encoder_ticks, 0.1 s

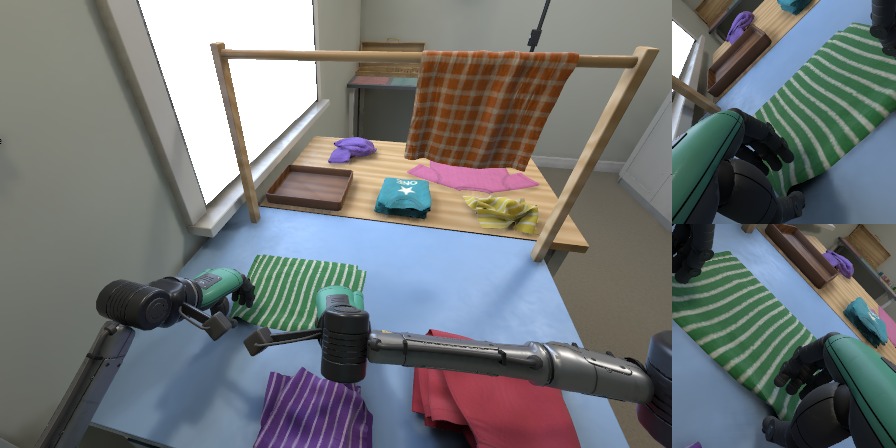R joints 70 22 -89 110 16 -82 83, 468 58 812, 16 3 -99, 97 16 16, 30, tips 15 24 124, 21 69 125, 4 69 125, -12 69 121, -28 72 110. L joints 4 23 2 122 28 -71 -4, 489 235 812, 15 -3 -99, -95 27 -15, 30, tips 15 -25 124, 21 -69 126, 4 -69 125, -12 -70 122, -28 -72 109. Torso joints 222. Base. Head 6 29. Camera 157 9 1286, 79 9 -60, 10 -100 -1
2846,2304,1030,3305,2230,1120,2988,30,15,24,124,21,69,125,4,69,125,-12,69,121,-28,72,110,2098,2305,2067,3442,2369,1246,2000,30,15,-25,124,21,-69,126,4,-69,125,-12,-70,122,-28,-72,109,222,0,0,2048,2113,2373

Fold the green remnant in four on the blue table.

2863,2305,1050,3324,2265,1095,2974,31,15,24,124,21,69,125,4,70,125,-12,69,122,-28,72,110,2120,2311,2071,3464,2373,1198,2013,30,15,-25,124,21,-69,126,4,-70,125,-12,-70,122,-28,-71,110,222,0,0,2048,2113,2372
